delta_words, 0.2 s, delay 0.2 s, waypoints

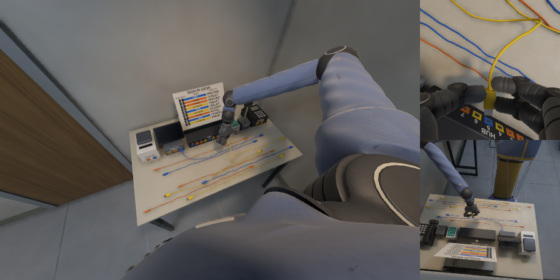R 105 819 623, 0 100 1, -61 1 -79, 7, tips 0 -16 158, 15 11 158, -15 16 159. Base. Camera 936, 0 79 61, 100 0 0

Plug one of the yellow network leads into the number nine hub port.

R right 41 down 42 away 40 tipnear 1 cw 17 close 7t500515490i500488494m500486493 B500500500
